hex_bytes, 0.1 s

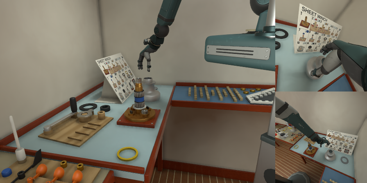R 30 195 1066, -10 99 -7, -49 1 87, 76, tips 15 2 125, 21 92 125, 4 93 125. Base. Camera 408, -1 30 95, 100 4 0

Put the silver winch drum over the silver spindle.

7288CB8848047967CF357800800800800800800800800800800800800
